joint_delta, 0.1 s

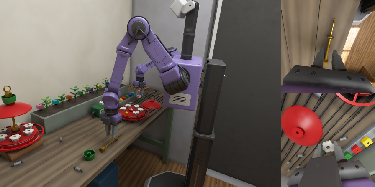R joints 117 67 47 128 -69 -83 -48, 393 -258 875, 1 -1 -100, 77 63 0, 36. L joints 149 10 -14 132 1 -17 69, 354 331 861, 0 0 -100, -98 20 0, 28. Torso joints 742. Base. Camera -5 1071 1381, 26 -91 -33, -95 -30 5

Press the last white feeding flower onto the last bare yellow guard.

R485377545501535528600490 L502500499501500498500500 B500500500
